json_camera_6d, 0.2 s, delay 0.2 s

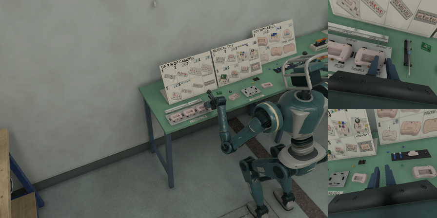R 958 -321 2117, -41 -5 91, 85 -39 36, 16. L 312 -31 2024, -27 10 96, 91 -30 28, 22. Base. Camera 2242, -6 -73 -68
{"right": {"position": [0.958, -0.321, 2.117], "rotation": [-0.336, -0.919, -0.205, 0.847, -0.390, 0.361], "gripper": 0.016}, "left": {"position": [0.312, -0.031, 2.024], "rotation": [-0.313, -0.950, 0.010, 0.912, -0.297, 0.284], "gripper": 0.022}, "base": [0.000, 0.000, 0.000]}

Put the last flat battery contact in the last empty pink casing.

{"right": {"position": [0.958, -0.321, 2.117], "rotation": [-0.336, -0.919, -0.205, 0.847, -0.390, 0.361], "gripper": 0.016}, "left": {"position": [0.314, -0.029, 2.026], "rotation": [-0.355, -0.935, -0.004, 0.907, -0.346, 0.240], "gripper": 0.022}, "base": [0.000, 0.000, 0.000]}
